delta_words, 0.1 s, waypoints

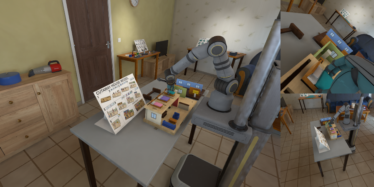R 245 498 1000, -3 100 5, 57 -2 82, 31, tips 13 18 104, 20 62 105, 5 62 105. Base. Camera 637, 1 46 89, 100 -2 0

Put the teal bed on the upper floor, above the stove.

R right 2 down 5 near 1 tipnear 1 tipright 1 close 14t502520495i499489498m499491497 B500500500
